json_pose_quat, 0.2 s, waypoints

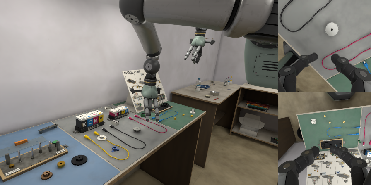R 459 -278 373, 1 0 -100, 0 100 0, 20, tips 0 -20 145, 23 103 129, 0 18 147, -23 103 129. L 493 137 114, 0 0 -100, 78 -62 0, 25, tips 0 22 145, 23 -102 129, 0 -21 146, -23 -102 129. Base. Camera 23 766 427, 62 -74 -26, -75 -66 7
{"right": {"position": [0.459, -0.278, 0.373], "rotation": [0.003, 0.000, 1.000, 0.000], "gripper": 0.020, "thumb": [0.000, -0.020, 0.145], "index": [0.023, 0.103, 0.129], "middle": [0.000, 0.018, 0.147], "ring": [-0.023, 0.103, 0.129]}, "left": {"position": [0.493, 0.137, 0.114], "rotation": [0.000, 0.900, 0.436, 0.002], "gripper": 0.025, "thumb": [0.000, 0.022, 0.145], "index": [0.023, -0.102, 0.129], "middle": [0.000, -0.021, 0.146], "ring": [-0.023, -0.102, 0.129]}, "base": [0.000, 0.000, 0.000]}

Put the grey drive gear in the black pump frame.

{"right": {"thumb": [0.000, -0.020, 0.144]}, "left": {"position": [0.508, 0.144, 0.101], "rotation": [0.001, 0.894, 0.447, 0.005], "gripper": 0.047, "thumb": [0.000, 0.034, 0.145], "middle": [0.000, -0.033, 0.146]}}
